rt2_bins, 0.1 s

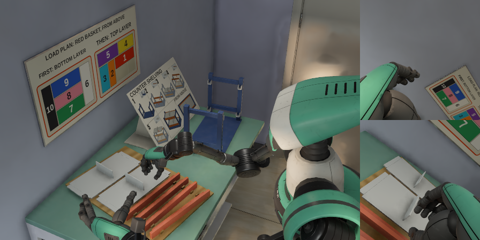R 546 -217 929, 15 -6 -99, 88 -44 16, 25, tips 15 27 124, 21 67 125, 4 67 125, -12 67 122, -28 69 109. L 572 186 1191, 17 -98 5, -98 -17 6, 96, tips 15 12 123, 21 -106 124, 4 -106 125, -13 -107 122, -28 -104 102. Base. Camera 314 899 1886, 9 -84 -54, -99 -10 -2

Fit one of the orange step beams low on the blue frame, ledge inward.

0 128 129 122 128 130 129 190 128 128 128 128 128 128 128 128 128 128 128 128 128 128 128 128 128 128 128 128 128 0 128 128 128 128 128 128 128 128 128 128 128 128 128 128 128 128 128 128
